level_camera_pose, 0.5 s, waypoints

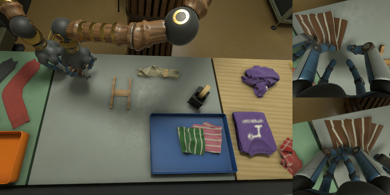R -410 778 487, 15 99 1, 58 -8 -81, 5, tips 0 -11 179, 12 -3 177, -1 14 181, -12 1 180. L -287 734 443, -7 100 2, 80 4 60, 58, tips 0 39 179, 39 0 179, 0 -39 179, -38 0 179. Base. Camera 800, 6 93 37, 100 -7 0
R397695372515599501558492419005t500500500i500500500m500500500r500500500 L428684361493600502580504560058t500500500i500500500m500500500r500500500 B500500500

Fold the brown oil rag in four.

R397694372531595497556479420000t500525483i469503478m500461470r537499473 L427687363500600500576500565058r499500500
